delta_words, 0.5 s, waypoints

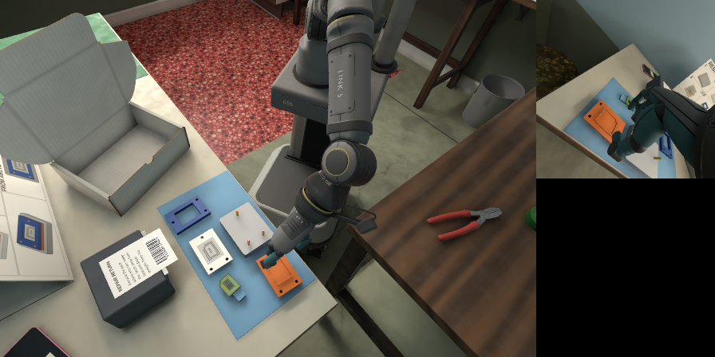R 45 541 215, 0 100 1, -84 0 -55, 30, tips 13 10 91, 13 68 91, 5 37 62. Base. Camera 604, 2 81 58, 100 -2 0

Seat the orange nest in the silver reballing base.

R left 1 down 20 near 4 cw 1 open 1t500501501i500500500m500500500
